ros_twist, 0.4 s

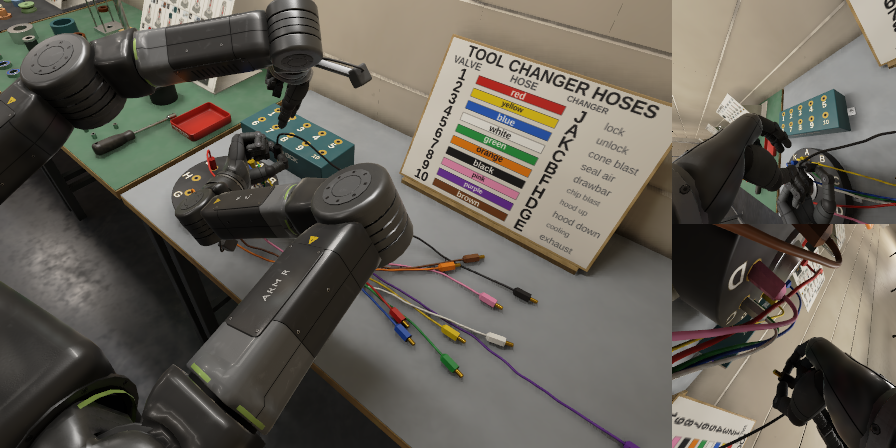R 581 15 150, 88 -47 1, 47 88 0, 4, tips 18 33 106, 18 59 108, 6 45 63, -10 43 56, -22 42 51. L 587 6 229, -12 32 -94, -94 -34 0, 26, tips 15 -26 124, 23 -67 125, 7 -67 125, -10 -40 66, -22 -39 59. Base. Camera 53 -390 645, 60 33 -73, 49 -87 0

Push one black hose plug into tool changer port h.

right_twist: {linear: {x: 0.000, y: 0.000, z: 0.000}, angular: {x: 0.00, y: 0.00, z: 0.00}}
right_gripper: {position: 0.000}
right_thumb: {thumb_x: 0.000, thumb_y: 0.000, thumb_z: 0.000}
right_index: {index_x: 0.000, index_y: 0.000, index_z: 0.000}
right_middle: {middle_x: 0.000, middle_y: 0.000, middle_z: 0.000}
right_ring: {ring_x: 0.000, ring_y: 0.000, ring_z: 0.000}
right_little: {little_x: 0.000, little_y: 0.000, little_z: 0.000}
left_twist: {linear: {x: -0.007, y: 0.001, z: -0.019}, angular: {x: 0.00, y: 0.00, z: 0.00}}
left_gripper: {position: 0.026}
left_thumb: {thumb_x: 0.000, thumb_y: 0.000, thumb_z: 0.000}
left_index: {index_x: 0.000, index_y: 0.000, index_z: 0.000}
left_middle: {middle_x: 0.000, middle_y: 0.000, middle_z: 0.000}
left_ring: {ring_x: 0.000, ring_y: 0.000, ring_z: 0.000}
left_little: {little_x: 0.000, little_y: 0.000, little_z: 0.000}
cmd_vel: {linear: {x: 0.000, y: 0.000}, angular: {z: 0.000}}
